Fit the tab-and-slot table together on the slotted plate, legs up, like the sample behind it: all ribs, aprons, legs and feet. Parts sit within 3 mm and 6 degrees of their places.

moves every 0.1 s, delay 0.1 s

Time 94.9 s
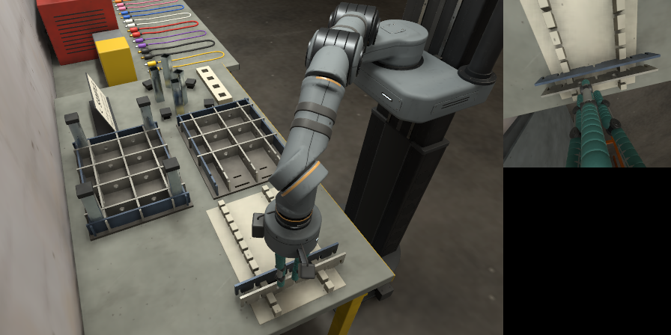C544 R517677349500600500558500581024e536579399

R499507500
R499514500
R499519500e499515500
R500521499e499518499
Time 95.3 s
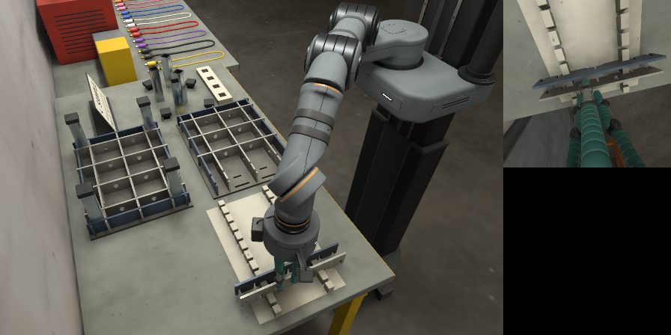C544 R517681349500600500558500581024e536581399

R500516499
R500510500499500501476
R500506501
R499502500
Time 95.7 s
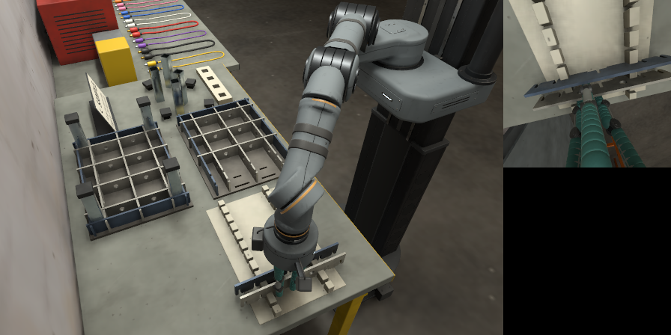C544 R517688349499600500558500581022e536587398

hold
hold
hold
hold
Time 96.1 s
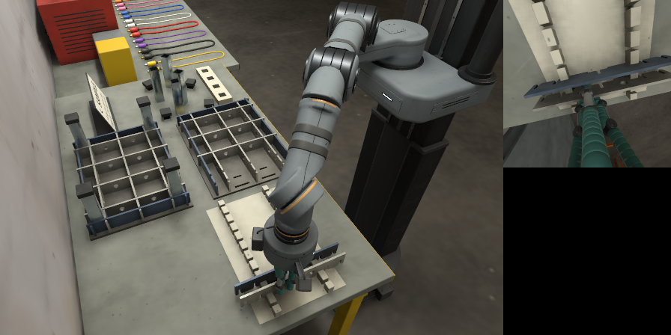C544 R517688349499600500558501581012e536588399

R500490500
R500479500
R500469500
R500465503
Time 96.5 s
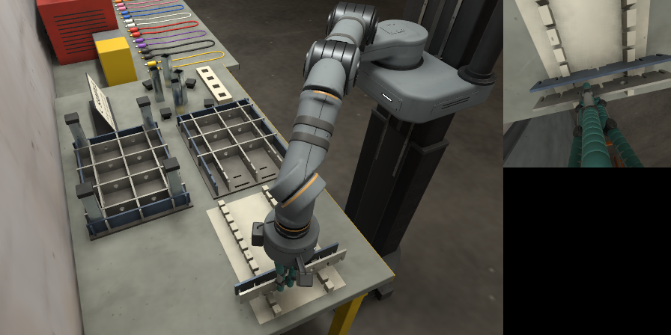C544 R516682349499600499558501581011e536584399

R498467512
R494473524501500499500
R490482538
R487490547
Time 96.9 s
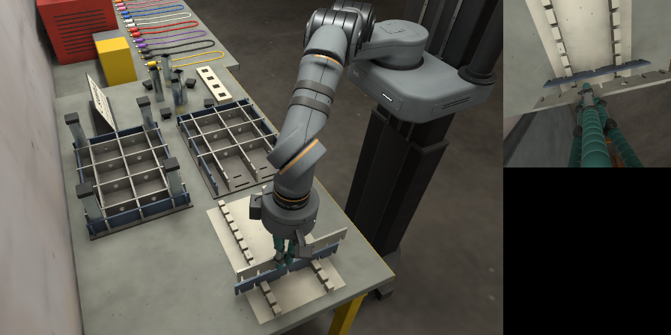C544 R515669356499600499558502581011e536573405

R487496550
R488498550
R488499550
R487499550
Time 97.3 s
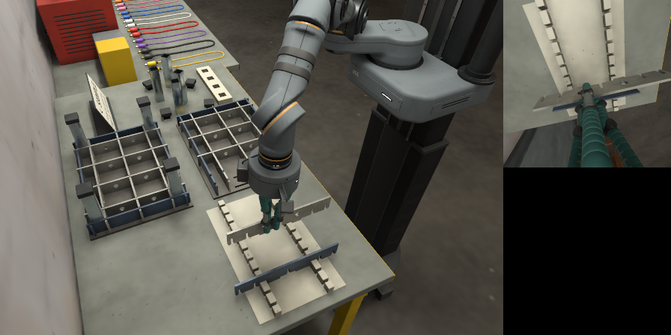C544 R509668378499600499558502581011e531563422

R487499550e492491536
R487499550e492493535
R487498550e492490533
R487499549
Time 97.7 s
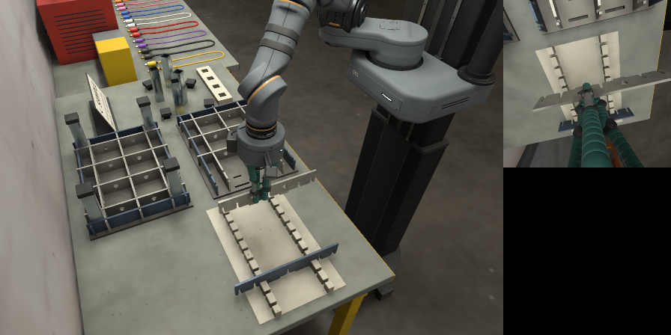C544 R503668400499600499558501581011e528558438

R487499549
R487499550
R487500550
R488503548
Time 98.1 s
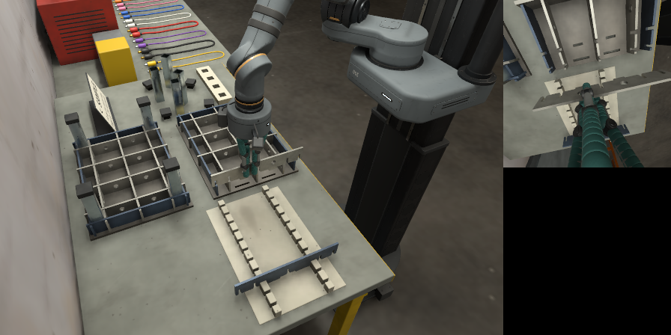C544 R497668422499600499558501582011e525553453

R490509541
R492514533
R495515519
R498513506
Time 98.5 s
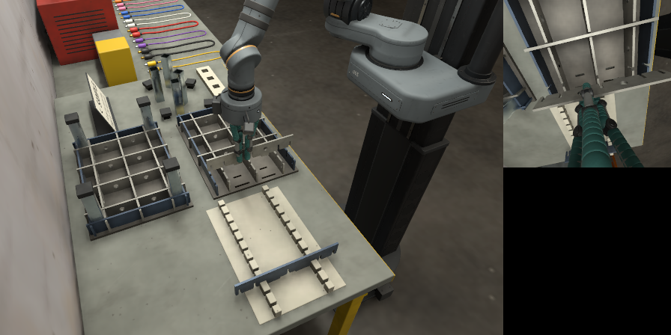C544 R493673439500600499558501581011e522553464

R500507501
hold
hold
hold
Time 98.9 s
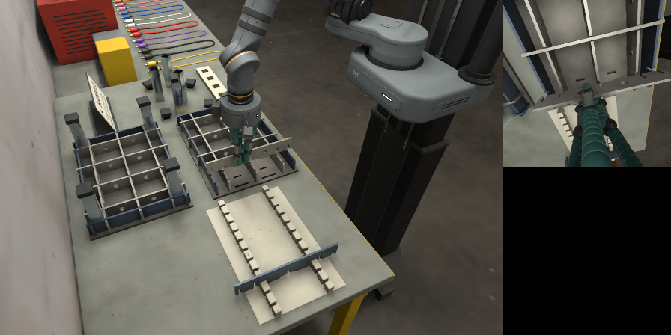C544 R493676440500600500558501581011e520556464

R500499500
R500500500
R500503500
R500505500
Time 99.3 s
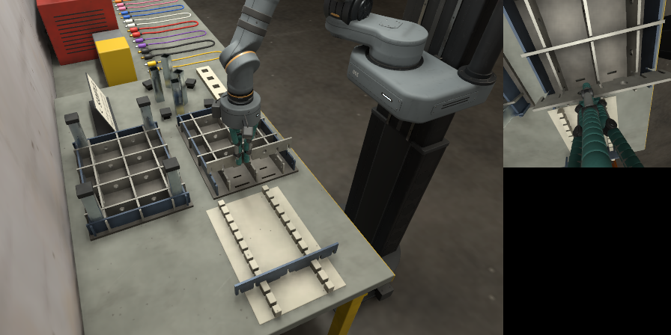C544 R493677440500600500558501581011e520556464

R500507500
R500508500
R500510500
R500511500
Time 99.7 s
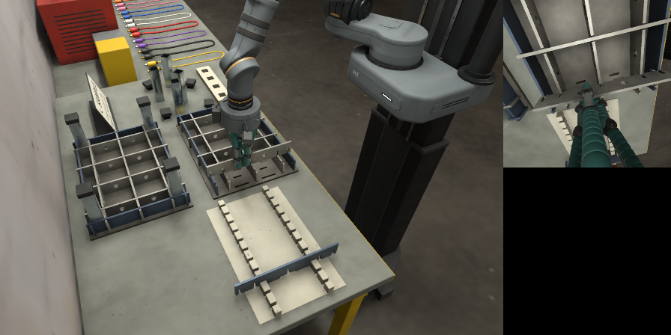C544 R493681440500600500558501581011e519558463

R500511500
R501510500
R501508500
R500507500
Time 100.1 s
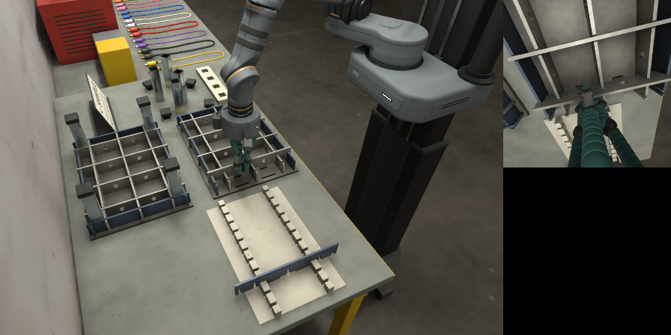C544 R493686440500600500558501581011e517562461

R500507500
R500504500
R500501500501500500500
hold
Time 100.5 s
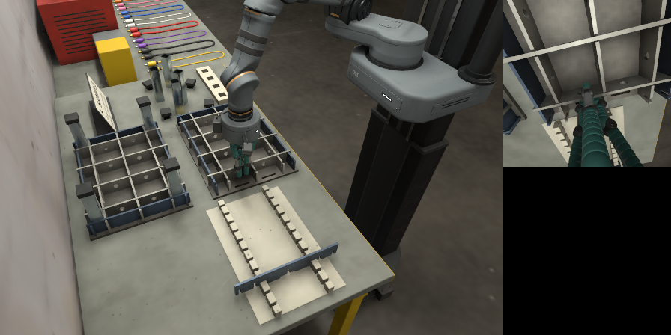C544 R493689440500600500558500581011e516565460

hold
R501501500500500500510
R501501500500500500508
hold
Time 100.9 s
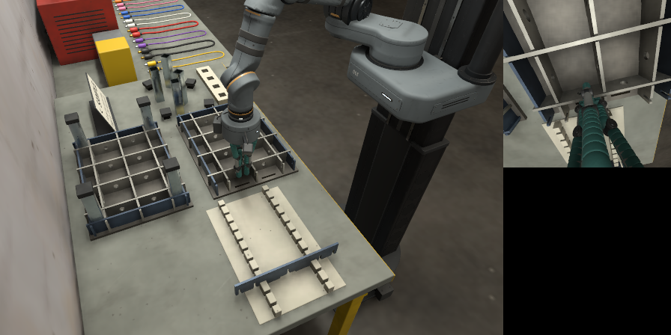C544 R493689440499600500558500581015e516565460

hold
hold
hold
R500490501
R500479500
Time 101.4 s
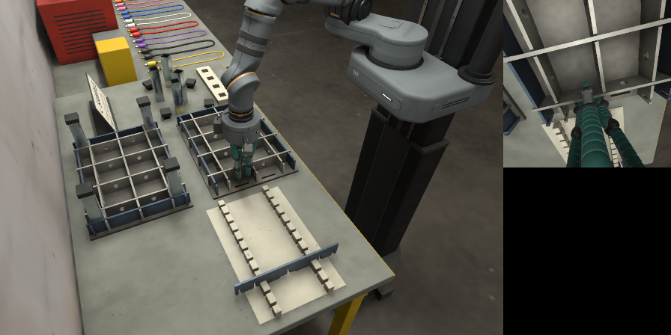C544 R493688440500600501558500581019e516565460

R500471500
R501469498
R504477484e511489498
R508488468500500499505e509498485
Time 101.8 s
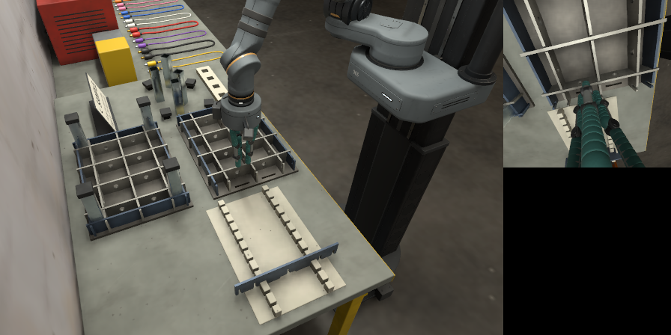C544 R493676439499600500558501581019e520556463

R511495457
R512499451
R512500450
R512500451
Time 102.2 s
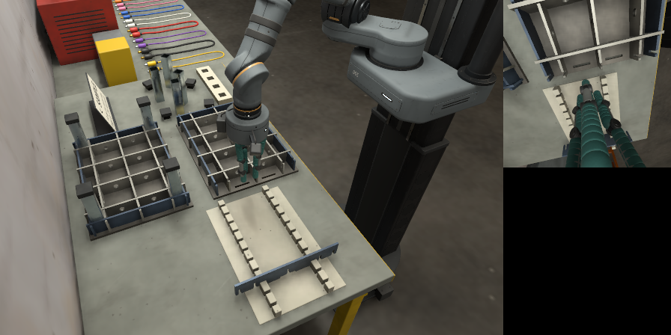C544 R498674419500600500558500581024e523557453

R512500451
R513501452
R513500451
R512500451
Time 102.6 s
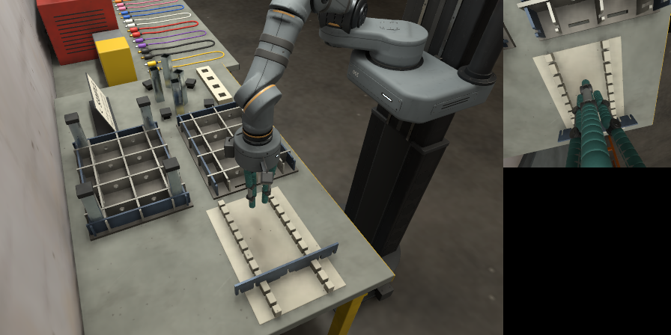C544 R503674398500600501558499581024e526561437

R512500451
R512500452
R512500451
R512501451
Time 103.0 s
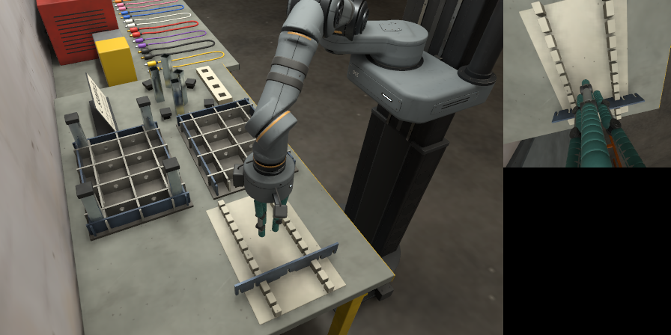C544 R509674376500600501558499581024e529567422

R511502456
R510503463e508520474
R506506476e506516485
R502508488
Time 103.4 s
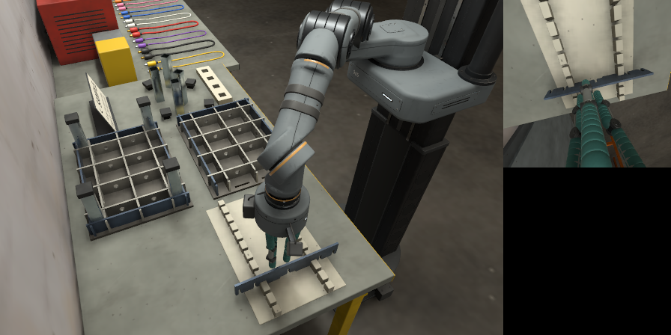C544 R513675358500600501558499581024e533575407

R500505496
R500501499
hold
hold
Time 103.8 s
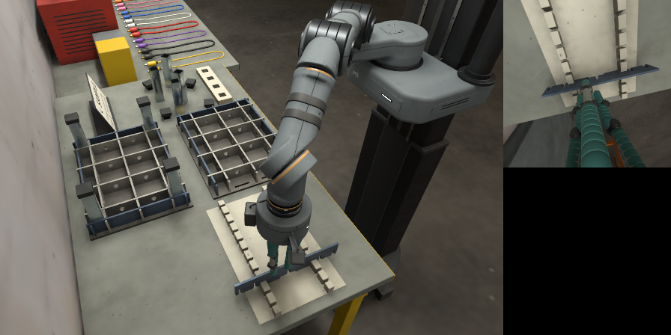C544 R514677356500600500558500581024e534578405

R500507500
R500515500
R500520500
R499521500
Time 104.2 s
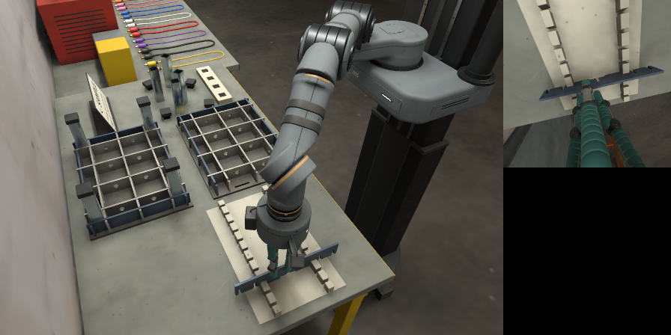C544 R514681356500600500558500581024e534580404

R499517500
R500510500500500500476
R500505499
hold
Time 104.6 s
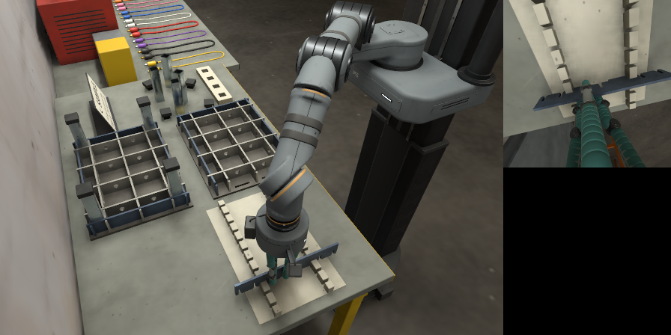C544 R514688356500600500558500581020e533584403

R500501500
hold
hold
R500490500
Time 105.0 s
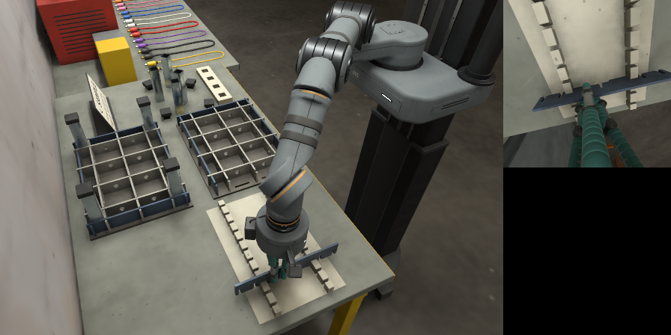C544 R514688356500600500558500581011e533585403

R500479500
R500469500
R500464503500500500500
R497466514
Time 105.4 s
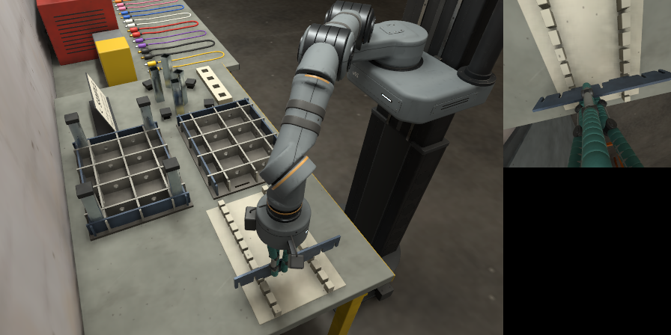C544 R513679356500600500558500581011e534579404

R494472528
R491482542
R489490551
R488496553
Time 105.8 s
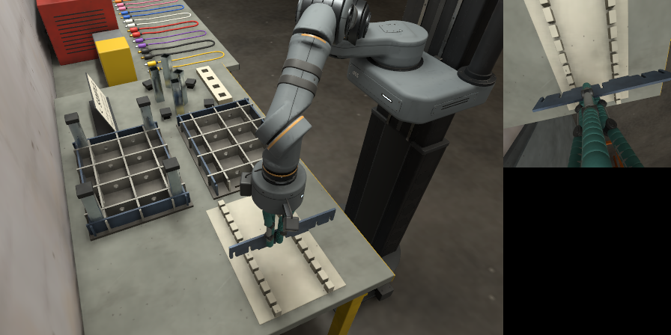C544 R510669370499600499558501581011e533567415

R488498553e491488539
R488499554e492488539
R488499554
R489499553
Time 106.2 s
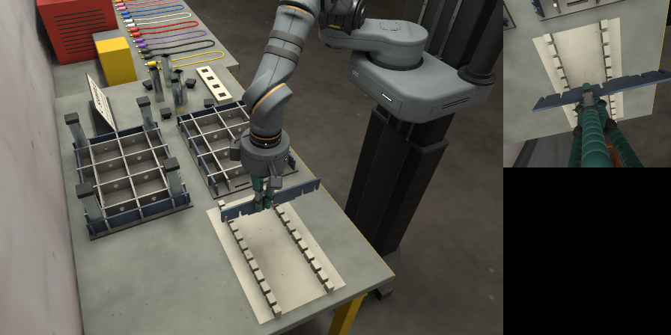C544 R505668394499600499558501581011e529560433

R488499553
R488499554
R489501552
R490508547
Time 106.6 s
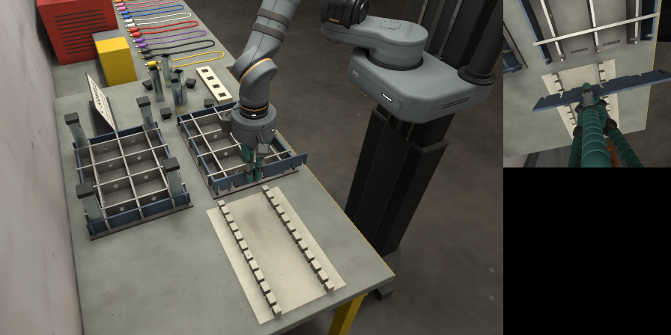C544 R500668417499600499558501581011e527554450

R491514539
R495516523
R498514508
R500508501
